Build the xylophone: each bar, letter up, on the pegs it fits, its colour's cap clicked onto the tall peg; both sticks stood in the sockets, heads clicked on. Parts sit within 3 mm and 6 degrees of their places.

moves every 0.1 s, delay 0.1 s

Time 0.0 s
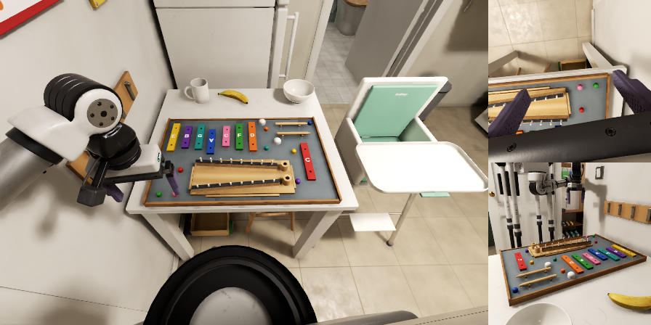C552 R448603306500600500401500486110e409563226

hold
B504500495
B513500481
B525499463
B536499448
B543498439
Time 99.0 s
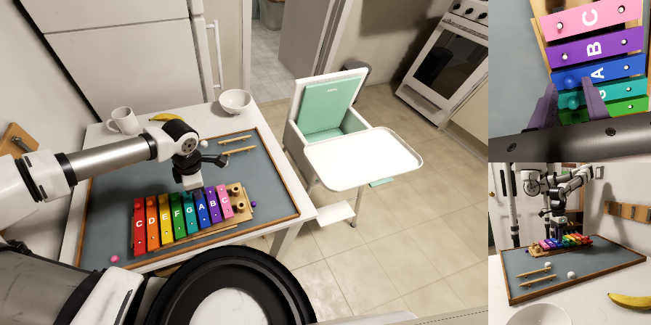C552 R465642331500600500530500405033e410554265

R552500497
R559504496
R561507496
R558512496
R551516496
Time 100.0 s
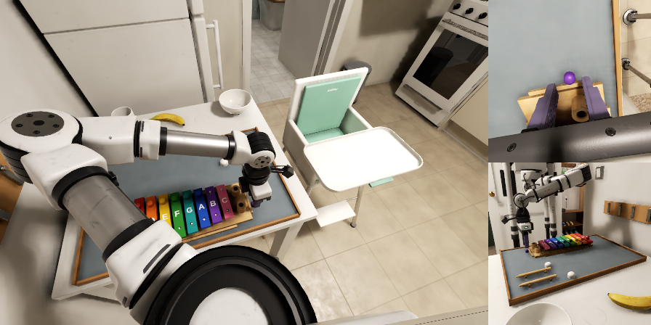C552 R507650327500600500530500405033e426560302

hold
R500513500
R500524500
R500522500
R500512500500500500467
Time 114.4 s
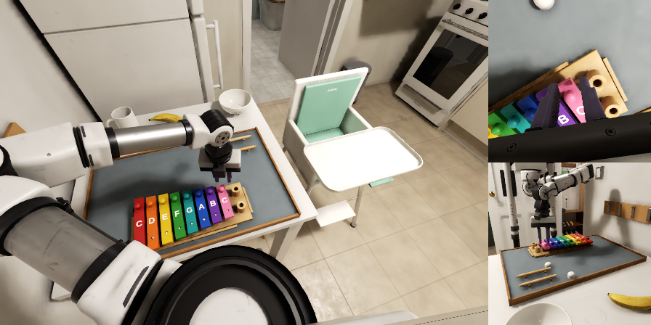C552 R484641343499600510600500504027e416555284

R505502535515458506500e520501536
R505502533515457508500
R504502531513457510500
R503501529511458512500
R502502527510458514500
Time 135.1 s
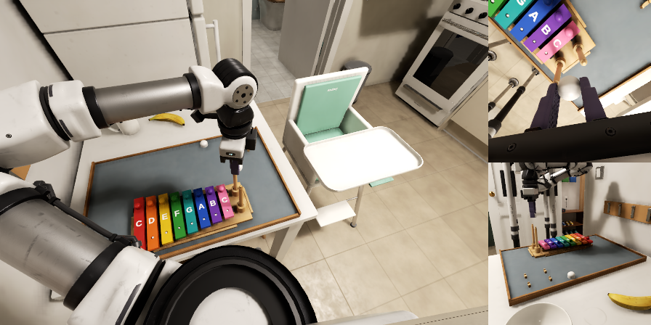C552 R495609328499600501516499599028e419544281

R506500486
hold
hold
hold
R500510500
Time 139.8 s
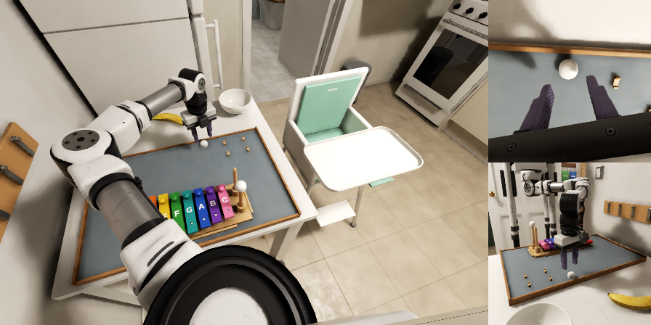C552 R460647394500600499585501553045e431576310

hold
hold
hold
hold
R500515500
R499528500
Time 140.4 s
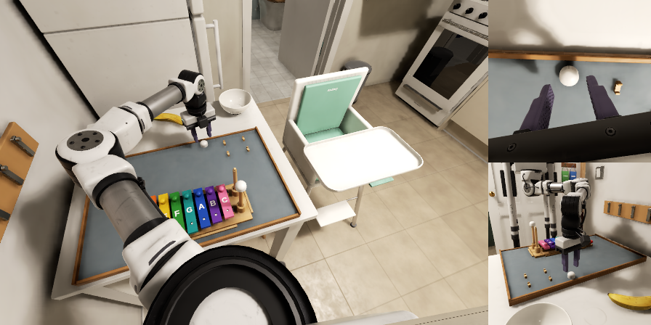C552 R460648395500600500585500553045e431576310

R499526500
R499513501
R500504500
hold
hold
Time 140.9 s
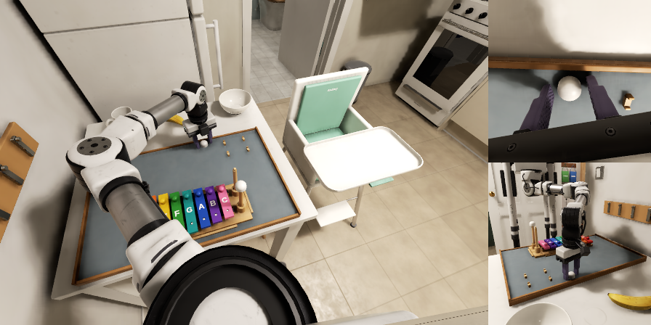C552 R460657395500600500585500553045e431581311

R499500500500500500460
R500500500500500500460
R500500500500500500460
hold
hold
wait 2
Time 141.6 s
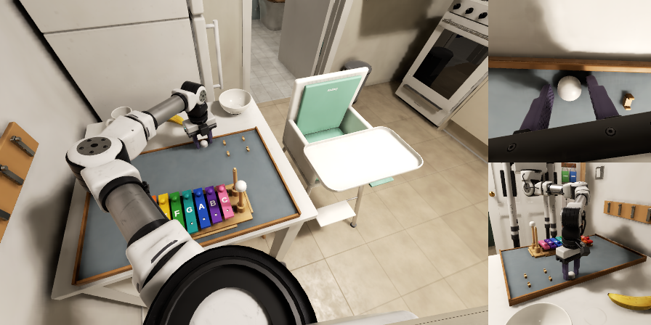C552 R460657395500600500585500553038e431581311

R500500500500500500470
hold
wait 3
R500491500
R501481497
R506474488
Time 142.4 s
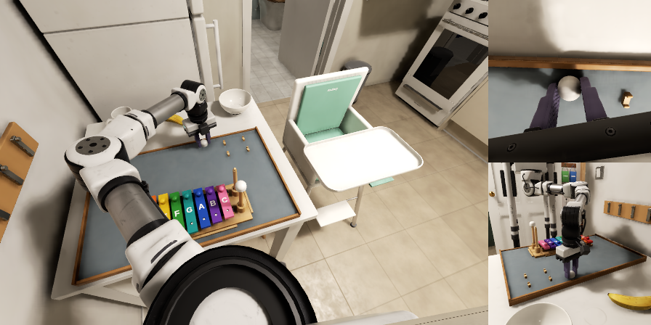C552 R460653394500600500585500553029e431579310

R513471478
R520466467
R525463459
R527462454
R528462453e486478476
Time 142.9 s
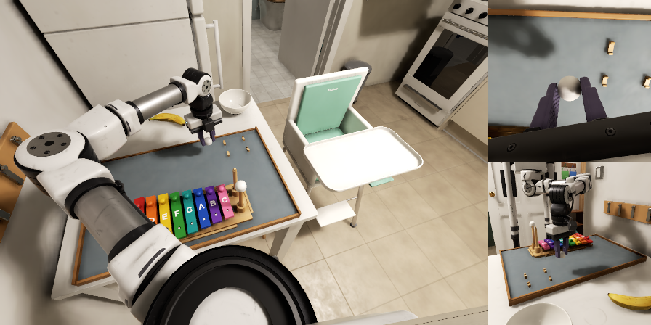C552 R469638379500600501585500553029e425570302

R528463452
R528463453
R528463452
R528464453
R527467454
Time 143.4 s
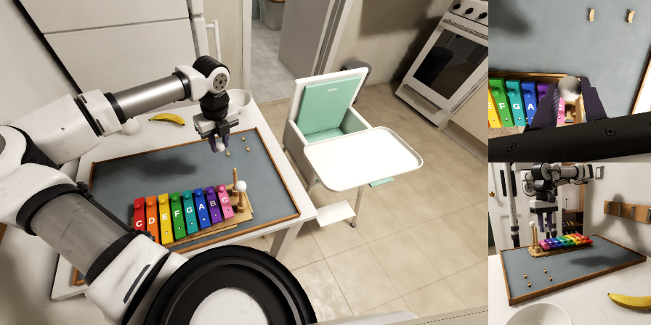C552 R483619354500600501585500553029e419558291

R525471458
R520481467
R514491477
R508498488
R503500496500499500500e499502500
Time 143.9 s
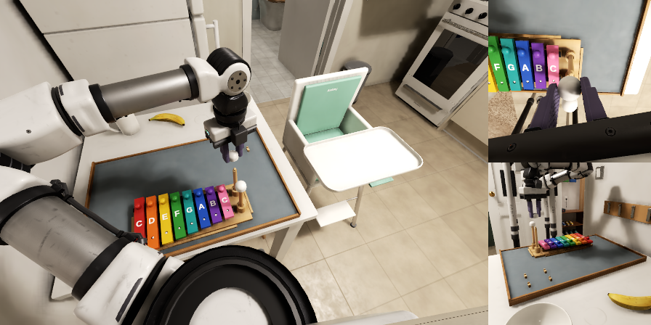C552 R492609337500600500585500553029e419549285

hold
hold
R500510501
R500520501
R500523501
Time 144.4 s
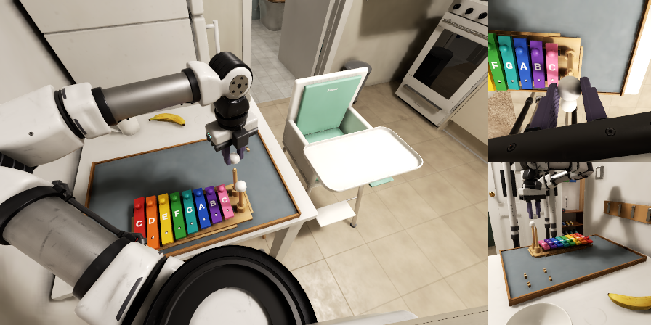C552 R493612337499600500584501554029e418550285

R500519501
R500513500
R500509500
R500506500
R500504500
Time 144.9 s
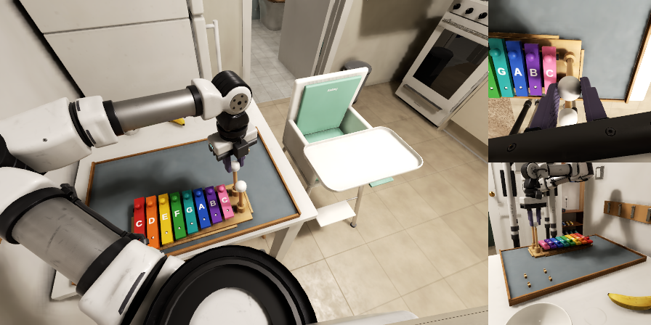C552 R493620337500600500584500554029e418553286

R500502500
hold
hold
R500508500
R500515500
R500513500
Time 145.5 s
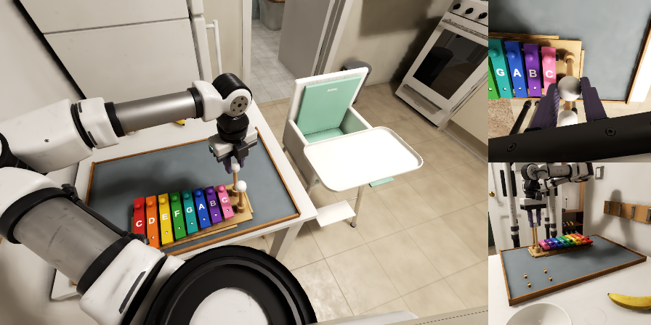C552 R493621337500600500584500554029e418554287

hold
hold
R499503500
R499500500500500500510
R500499500
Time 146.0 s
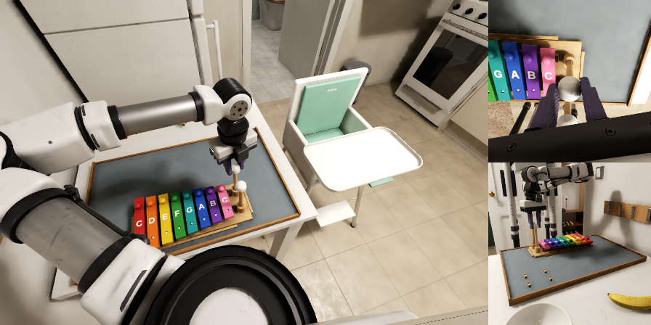C552 R493623337500600500584500554028e418555287

hold
hold
R500498500
R500491500
R501481501500500500540
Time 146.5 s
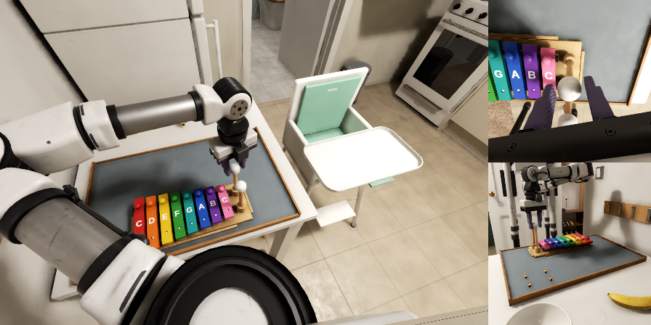C552 R493622337500600500584500554038e418554287

R505470506500500500540
R511466513499500500540
R520470521499500500540
R525478527500500500528
R523485525e520495527
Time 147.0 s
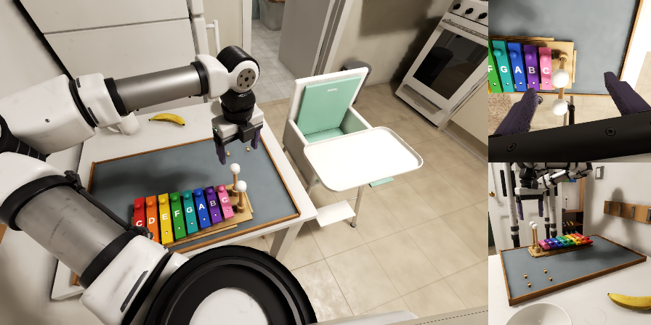C552 R497608342500600500584501554096e423548291

R516490518e514499519
R508495509
R503498503
hold
hold
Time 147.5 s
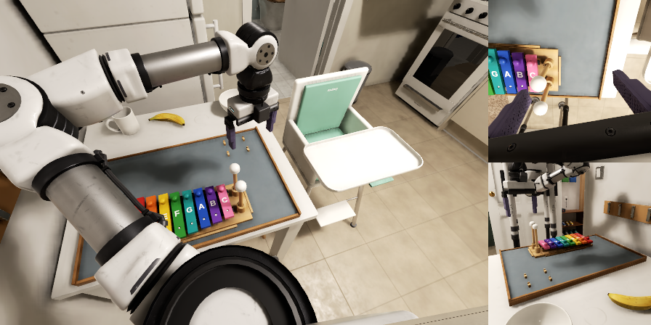C552 R504603350500600500584500554109e429546300

hold
hold
hold
hold
hold
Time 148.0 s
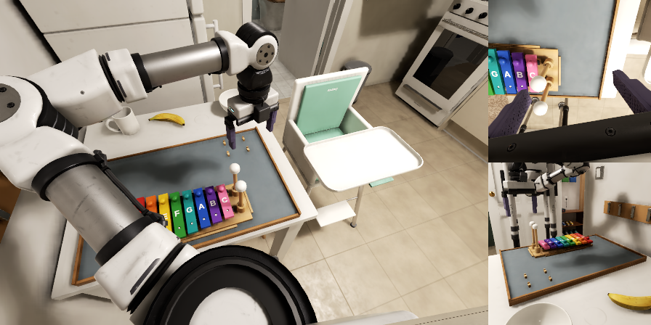C552 R504603350500600500584500554109e429546299

hold
hold
hold
hold
hold
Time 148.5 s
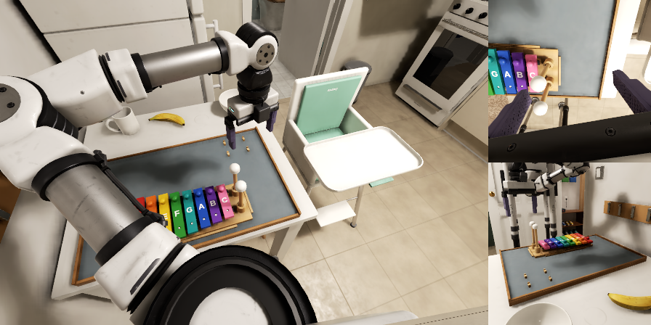C552 R504603350500600500584500554109e429546299

done
